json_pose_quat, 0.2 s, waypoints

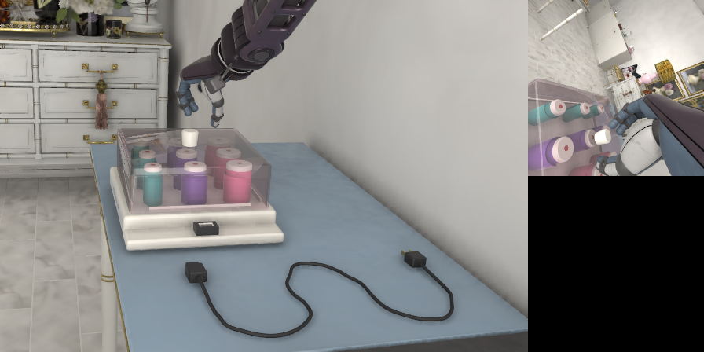R 451 -179 186, 40 15 -90, 16 96 23, 36, tips 13 15 104, 20 64 105, 5 64 105, -8 34 56, -18 33 50. Base. Camera -449 -709 418, 87 40 -30, 44 -90 7
{"arm": {"position": [0.451, -0.179, 0.186], "rotation": [0.196, 0.104, 0.970, 0.100], "gripper": 0.036, "thumb": [0.013, 0.015, 0.104], "index": [0.020, 0.064, 0.105], "middle": [0.005, 0.064, 0.105], "ring": [-0.008, 0.034, 0.056], "little": [-0.018, 0.033, 0.050]}, "base": [0.000, 0.000, 0.000]}

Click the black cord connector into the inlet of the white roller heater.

{"arm": {"position": [0.331, -0.253, 0.139], "rotation": [0.216, -0.244, 0.942, 0.077], "gripper": 0.037, "thumb": [0.012, 0.014, 0.105], "ring": [-0.008, 0.034, 0.055]}}
